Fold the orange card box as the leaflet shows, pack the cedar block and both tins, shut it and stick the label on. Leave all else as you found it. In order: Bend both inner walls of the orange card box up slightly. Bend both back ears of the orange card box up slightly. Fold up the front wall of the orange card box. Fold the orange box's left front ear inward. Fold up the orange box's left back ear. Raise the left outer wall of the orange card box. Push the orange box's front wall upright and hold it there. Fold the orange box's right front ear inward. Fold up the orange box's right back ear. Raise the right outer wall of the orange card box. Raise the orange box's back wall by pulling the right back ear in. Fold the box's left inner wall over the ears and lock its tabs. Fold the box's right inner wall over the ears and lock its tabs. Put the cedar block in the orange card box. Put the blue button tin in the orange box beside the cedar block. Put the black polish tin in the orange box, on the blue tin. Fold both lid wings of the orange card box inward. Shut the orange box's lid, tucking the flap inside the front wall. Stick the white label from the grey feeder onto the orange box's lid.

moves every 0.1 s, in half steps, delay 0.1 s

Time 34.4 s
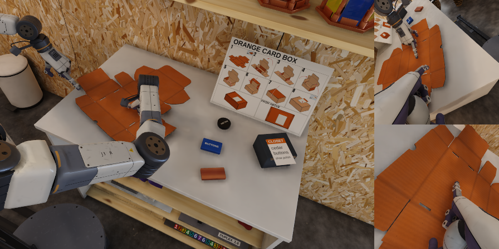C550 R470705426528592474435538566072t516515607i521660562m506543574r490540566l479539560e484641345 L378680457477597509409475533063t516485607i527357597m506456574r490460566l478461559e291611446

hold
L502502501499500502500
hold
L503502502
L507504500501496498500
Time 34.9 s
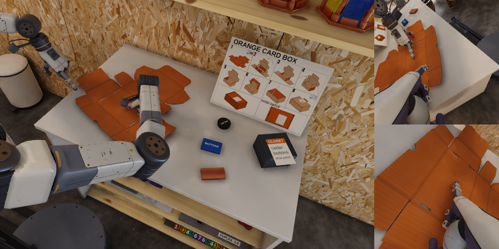C550 R470705426528592474435538566072t516515607i521660562m506543574r490540566l479539560e484641345 L377680457476597509410475536063t516485607i527357597m506456574r490460566l478461559e291611446

L531512479503474492500
L557520455504452485500
L569524442503444480500
L573524440503442480500
L573524440503440480500
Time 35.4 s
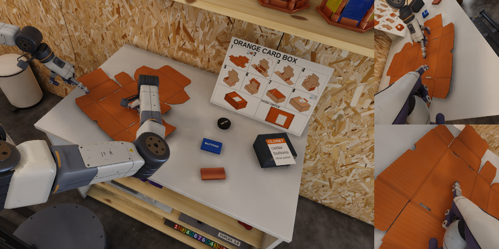C550 R470705426528592474435538566072t516515607i521660562m506543574r490540566l479539560e484641345 L389684447485599506401484503063t516485607i527357597m506456574r490460566l478461559e292614446

Ri508496513 L573524440504438478500
L575522441504438478500
L573522443504440478500
L571526446504442478500e576620460
Ri508496513 L563532453504448481500
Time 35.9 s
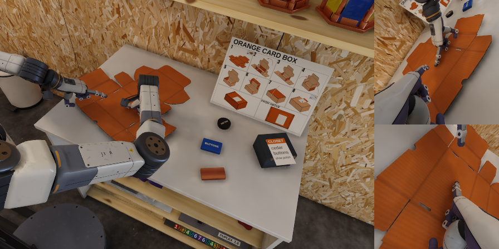C550 R470705426528592474435538566072t516515607i521660562m506543574r490540566l479539560e484641345 L409690430502600504413504450063t516485607i527357597m506456574r490460566l478461559e305639443

L543538473503466490500
L522546491501484496500
Ri508496513 L511546506
L509544512
L510532513
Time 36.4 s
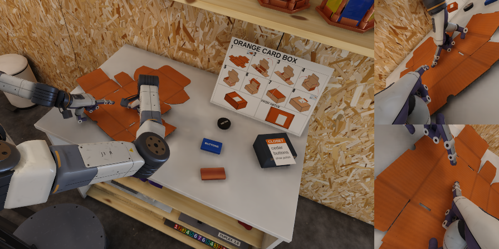C550 R470705426528592474435538566072t516515607i521660562m506543574r490540566l479539560e484641345 L418702426508599507427511433063t516485607i527357597m506456574r490460566l478461559e316657433

L514520515
L514508518
Ri508496513 L516504519
L516500519
L516500519
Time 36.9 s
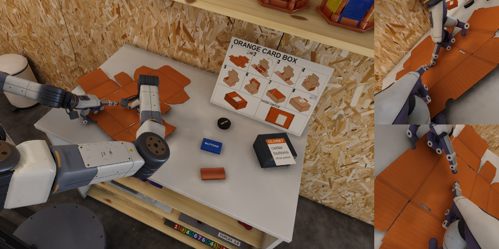C550 R470705426528592474435538566072t516515607i521660562m506543574r490540566l479539560e484641345 L421704429508599507427511433063t516485607i527357597m506456574r490460566l478461559e318658433

L510500513
hold
hold
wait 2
L502502504
L502504504
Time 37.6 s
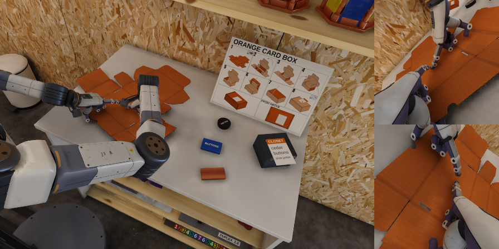C550 R470705426528592474435538566072t516515607i521660562m506543574r490540566l479539560e484641345 L423704431508599507427511433063t516485607i527357597m506456574r490460566l478461559e320657434

hold
hold
L505486504500498500500e508494509
L508470506
L512462511
Ri508496513 L514462515
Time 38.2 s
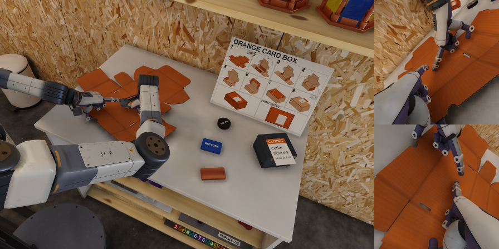C550 R470705426528592474435538566072t516515607i522661562m506543574r490540566l479539560e484641345 L423701432508599507427511432064t516485607i527357597m506456574r490460566l478461559e321657435

L518466519
L522468521
L523472525
L524476528
L525484529
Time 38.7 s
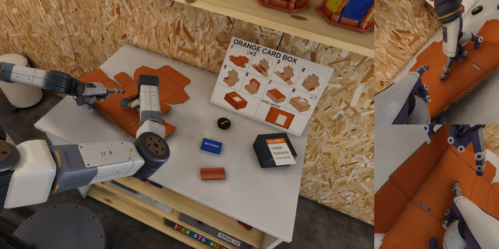C550 R470705426528592474435538566072t516515607i522660562m506543574r490540566l479539560e484641345 L428693436508599508427511432065t516486608i527357597m506456574r490460566l478461559e325655438

L529488532
L529494535
L529500535
L527508533
L527512533
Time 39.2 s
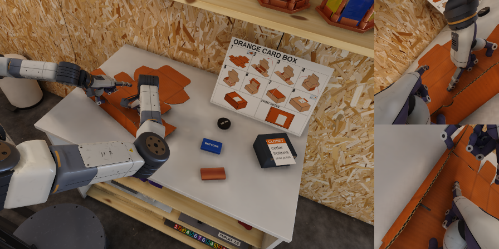C550 R470705426528592474435538566072t516515607i522661562m506543574r490540566l479539560e484641345 L435690444508599507427511432065t516486608i527357597m506456574r490460566l478461559e331654441

L526518532e521496506
L521520526e516498505
L502508504e502500501
L482494484
L473490472
